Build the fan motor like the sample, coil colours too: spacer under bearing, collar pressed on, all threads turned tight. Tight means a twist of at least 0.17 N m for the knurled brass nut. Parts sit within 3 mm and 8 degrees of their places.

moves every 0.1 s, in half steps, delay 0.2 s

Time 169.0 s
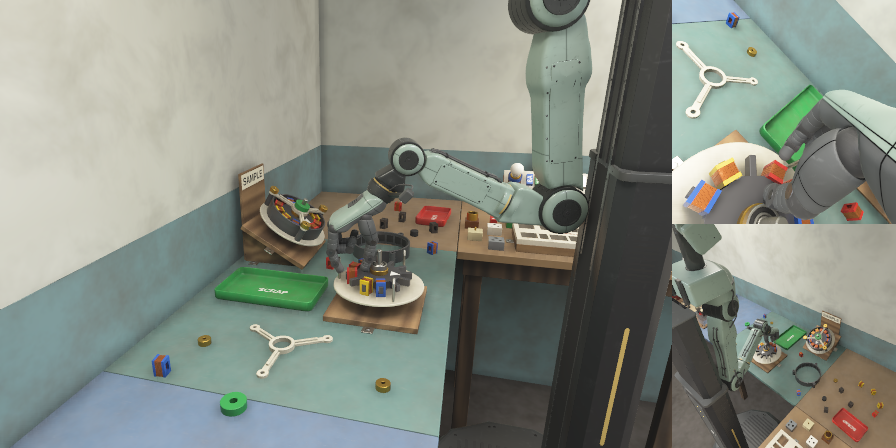C518 R511601491505600500400505502020t520529649i520583650m508552589r486548580e621569494

R506464499500500500500e503462500
R503452500t499494500e500460500
R502450501t500497500e497460500
R500456500t500505499e497460500
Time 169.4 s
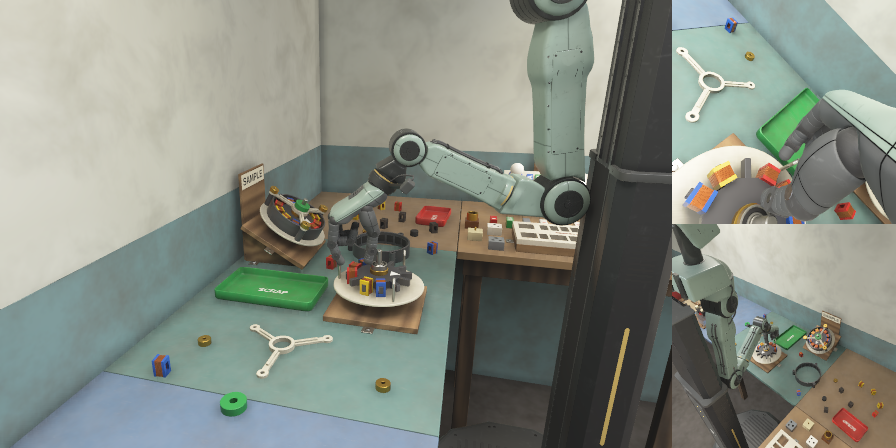C518 R512594491506600500400506502027t519521650i520583650m508552589r486548580e621562494

R498462499t500508499e500460500
R500462500t500508499e500460500
R500458500e500460500
R500462500e500460500
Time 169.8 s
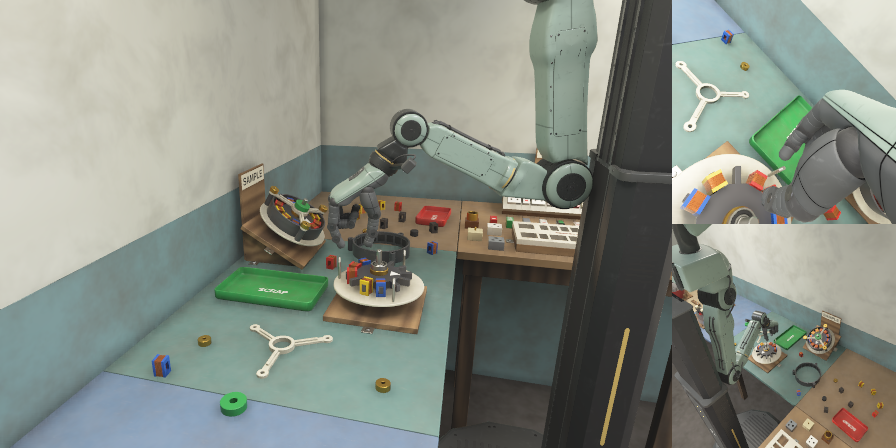C518 R512584491505600500400505502021t519528649i520583650m508552589r486548580e621553494

R500462500e500460500
R500462500e500460500
R500464500e500460500
R500472500e503460500
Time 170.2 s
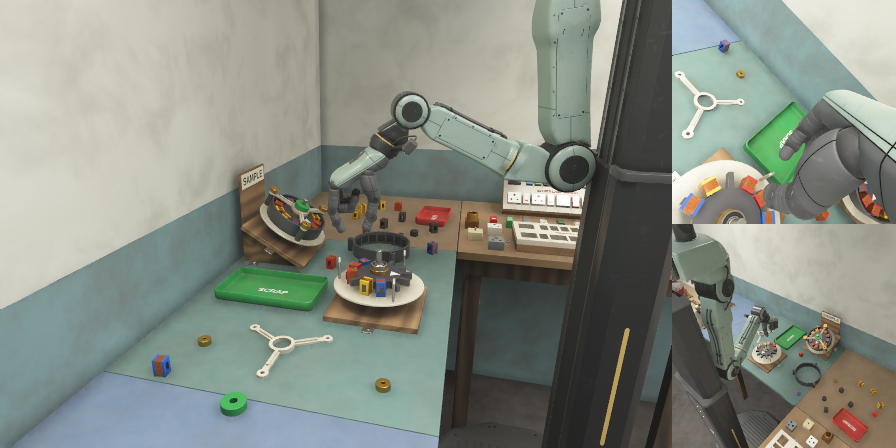C518 R512575491505600500400505502019t520529649i520583650m508552589r486548580e621545494

R500486500e503474500
hold
hold
hold
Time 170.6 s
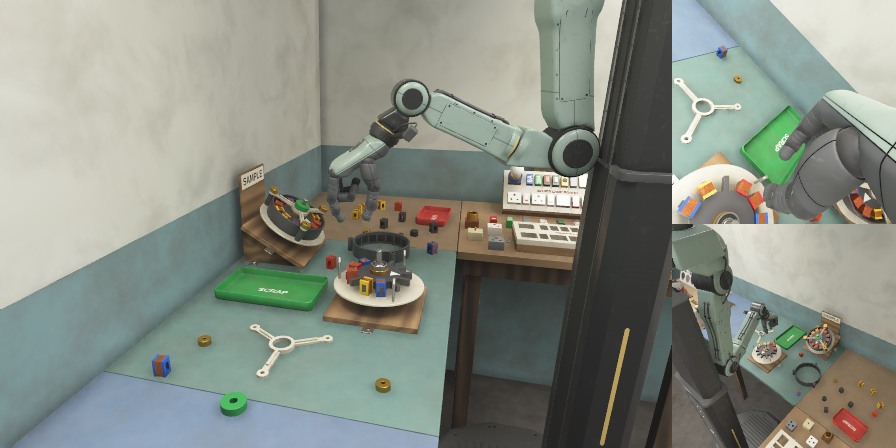C518 R512572491505600500400505502019t520529649i520583650m508552589r486548580e621539494

hold
R499502517500510500500
R499506534501520498500
R498512546501528498500
R496514555500532500500
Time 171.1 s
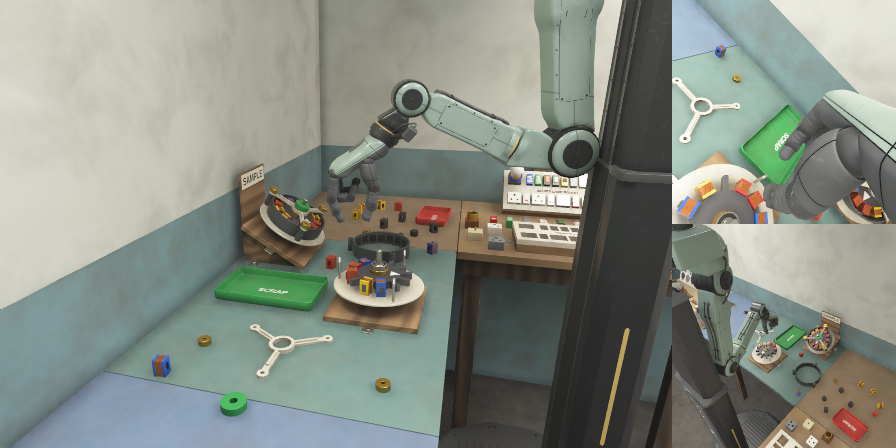C518 R512572493506600500400506508019t520529649i520583650m508552589r486548580e621539494

R497514560498536499500
R497514560500536497500
R498514559501536498500
R497514560501536498500
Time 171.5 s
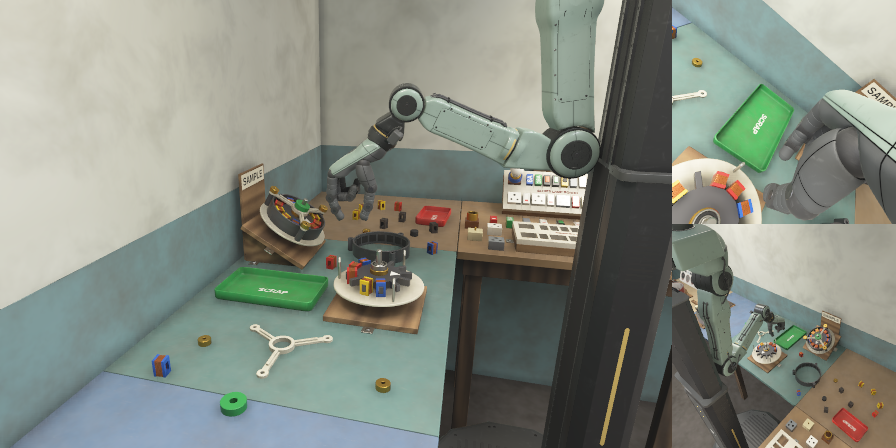C518 R511576505507600497406507532019t520529649i520583650m508552589r486548580e620539492

R497514560501536498500
R497514560501536498500
R499514557501536498500
R500514556501536498500
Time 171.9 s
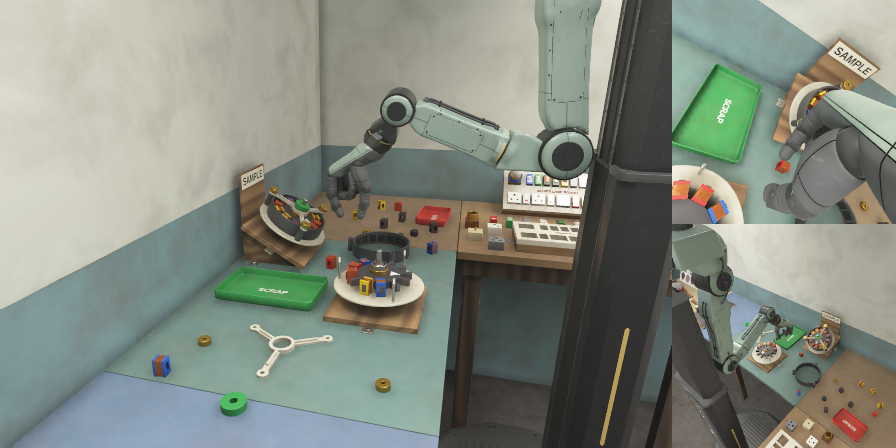C518 R511579518507600494418509557019t520529649i520583650m508552589r486548580e616540492

R506514555501536498500
R508514552501536498500
R512514550500536500500
R516514548500536500500
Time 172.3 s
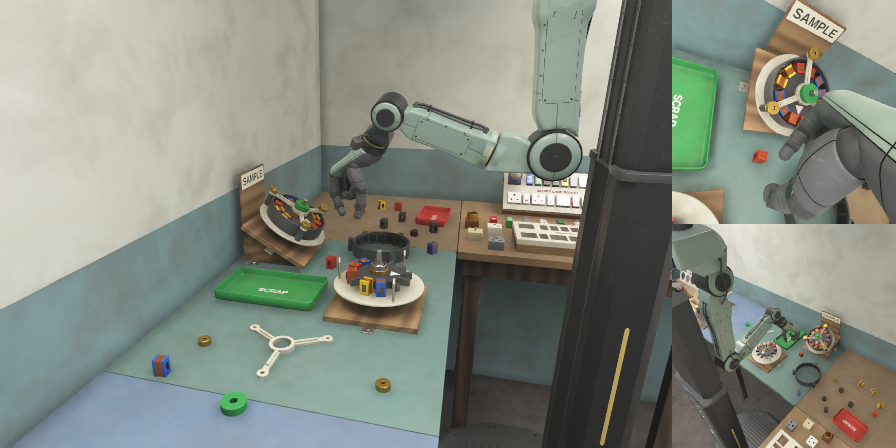C518 R512582531506600492437510577019t520529649i520583650m508552589r486548580e611541492

R520514546501536498500
R523514543500536497500
R527514541498536499500
R531514539500534500500
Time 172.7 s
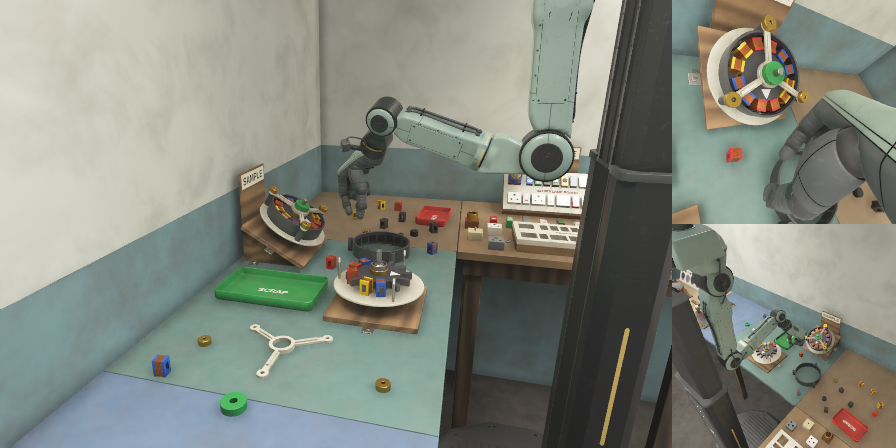C518 R516585541504599490461511591019t520529649i520583650m508552589r486548580e608541492

R534514534501534498500
R540514533500536497500
R544514531498536499500
R547514528500536500500
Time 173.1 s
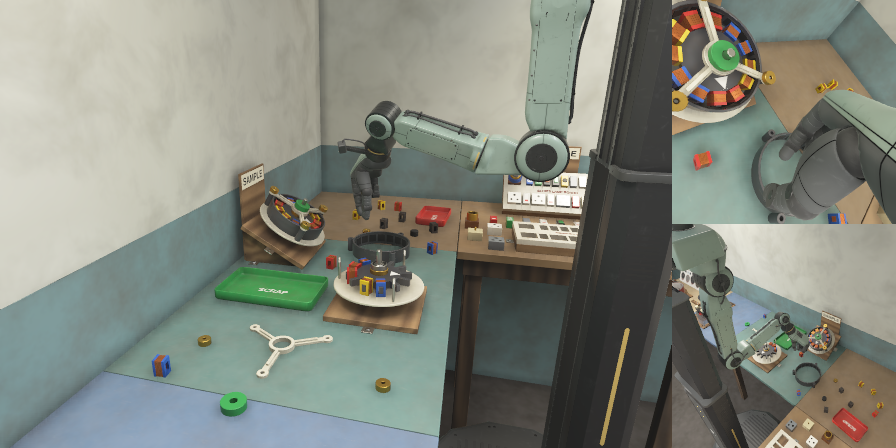C518 R523589549502599488487512598019t520529649i520583650m508552589r486548580e608541492

R551514526500536500500
R553514523498536499500
R557514521498536499500
R558514519500536500500
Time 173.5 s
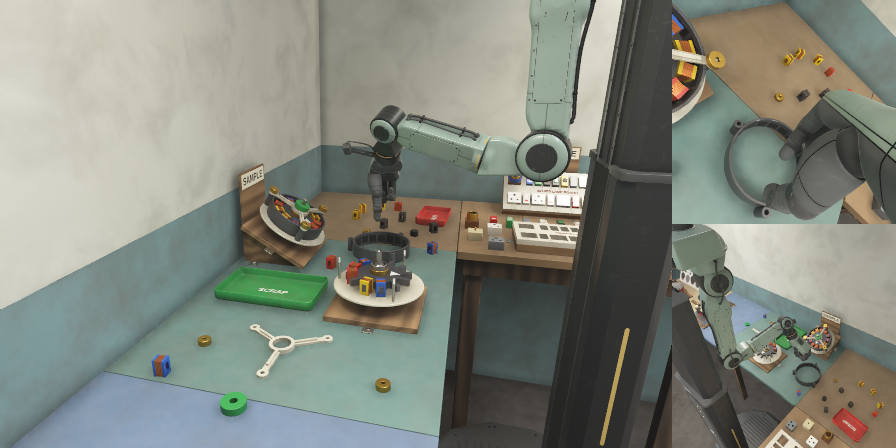C518 R533592556497599487515513598019t520529649i520583650m508552589r486548580e609541490

R561514519500536500500
R561514519498536499500
R561514519498534499500
R561514519501536498500
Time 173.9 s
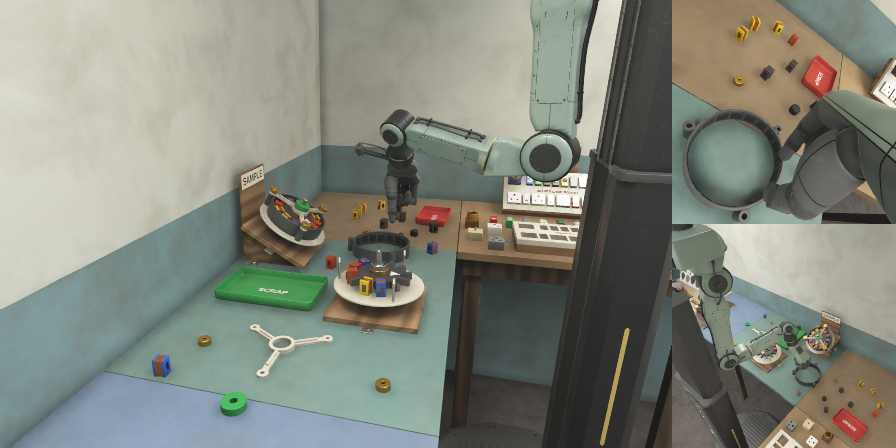C518 R547595560493599487541515590019t520529649i520583650m508552589r486548580e611540488

R561514519501536498500
R561512519498536499500
R559512518498536499500
R557514518500534500500
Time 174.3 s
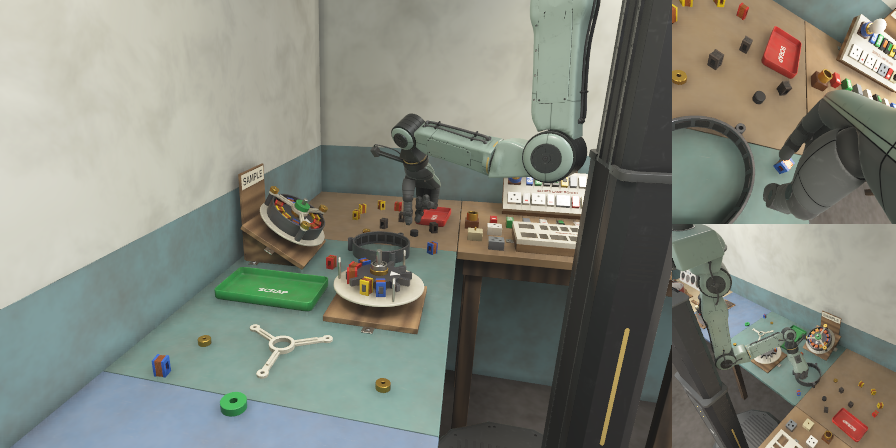C518 R560598564490599488564516575019t520529649i520583650m508552589r486548580e611540485

R546512515500526500500
R533506510500518500500
R516502505501510498500
hold
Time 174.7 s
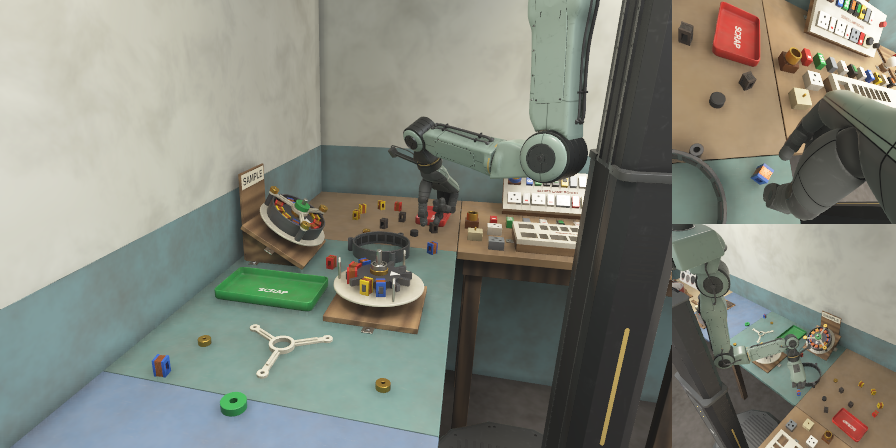C518 R571601568486599490580517558019t520529649i520583650m508552589r486548580e610540484

hold
R498526499
R498550499
R500556497
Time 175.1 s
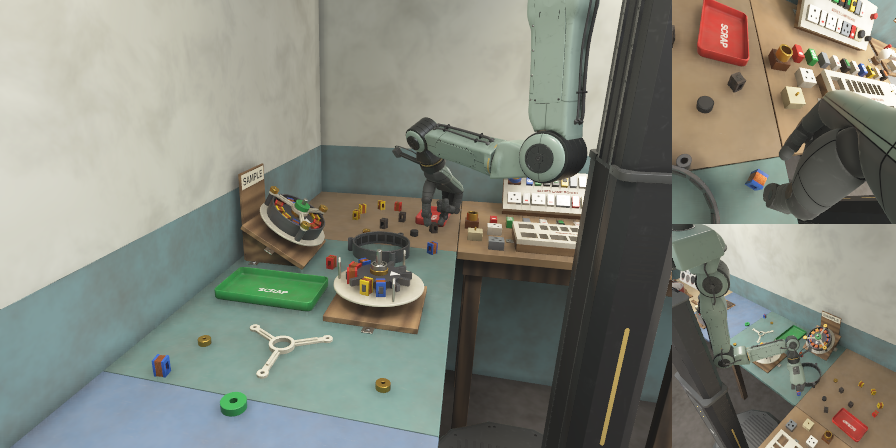C518 R572601568486599491581516556019t520529649i520583650m508552589r486548580e610540484

R498550499500502500500
R498542499
R500530500
R500514500
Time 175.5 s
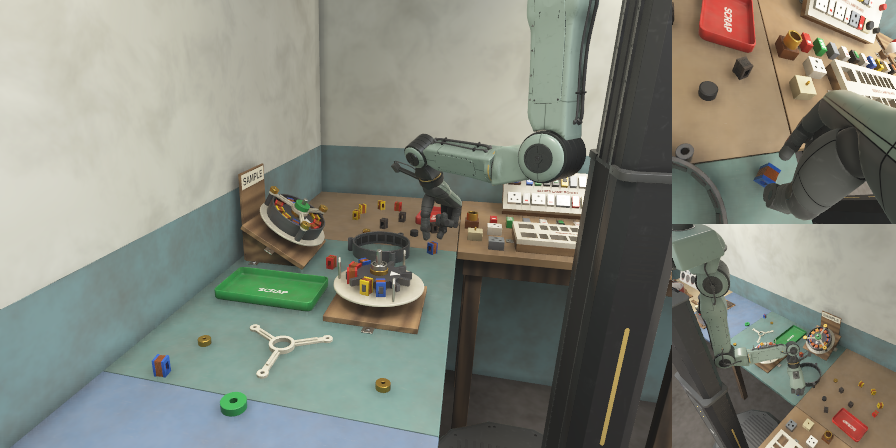C518 R572614568487599491582516555019t520529649i520583650m508552589r486548580e609540485

R500504500
R500500500
hold
Ri500498500
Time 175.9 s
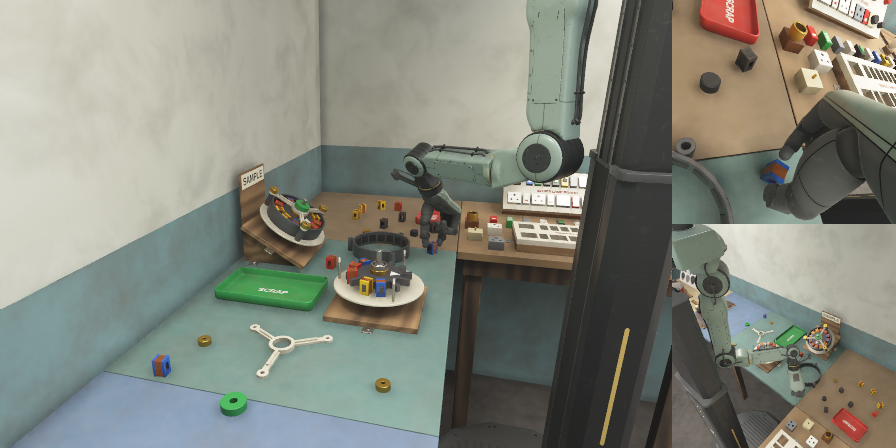C518 R572616568487599491582516555019t520529649i520583650m508552589r486548580e609540486

Rt500504500i500495500
hold
Rt500504500i501495500
Rt500504500i501495500
Rt500504500i501495500
Rt500504500i500495500
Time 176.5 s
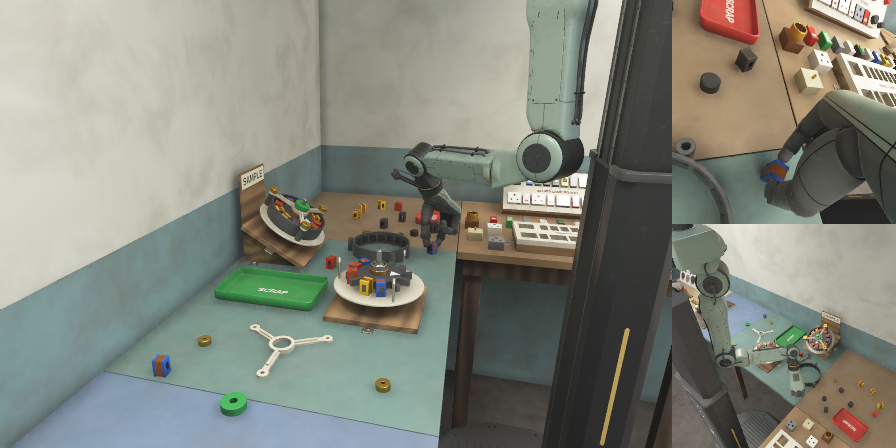C518 R572616568487599491582516555013t520533649i521578650m508552590r486548580e609540486

Rt499500500i500499500
Rt500504499i500496499m500500498r500500499
Rt501507498i501493498m500499496r500500496
hold
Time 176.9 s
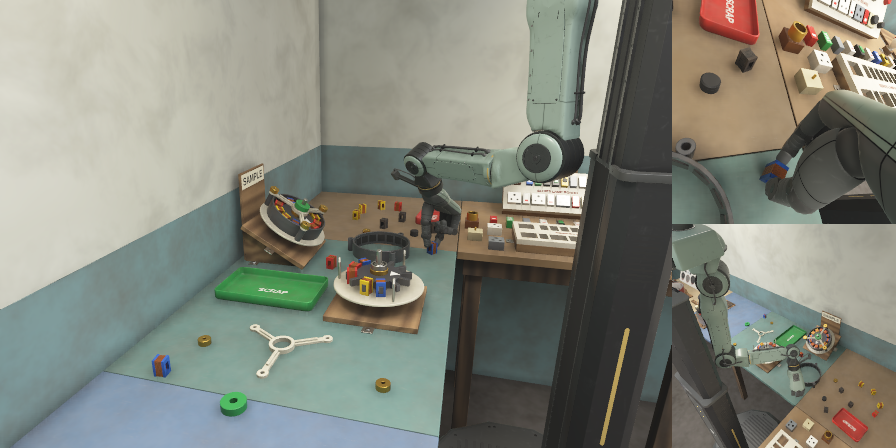C518 R572616568487599491582516555009t519535649i521575651m508552590r486548580e609540486

Rt501508498i501492498m500500496r500500496
Rm500500496r500500497
R500496500m500500496r500500497
R500488500m500500496r500501497
